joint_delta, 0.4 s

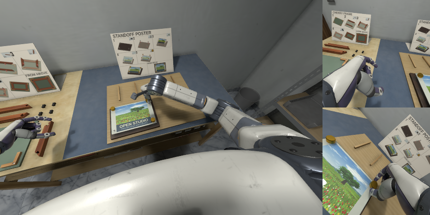R joints 44 26 -57 110 26 -84 46, 534 -43 68, 0 0 -100, 96 28 0, 14, tips 16 26 125, 16 64 126, 6 45 69, -10 42 62, -21 41 56. L joints 29 111 -63 125 9 -5 136, 428 401 150, 28 -58 -77, -90 -44 0, 38, tips 11 -9 124, 21 -88 125, 5 -36 72, -9 -34 63, -20 -35 59. Torso joints 705. Base. Head -15 56. Camera 119 -19 584, 54 -14 -83, -26 -97 0

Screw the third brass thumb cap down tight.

R500500500500500499500498t484503500i515497500m500500499r500500500l500500500 L500500500500500500500499t500500500i500501500m500500500r500501501l501500500 B500500500
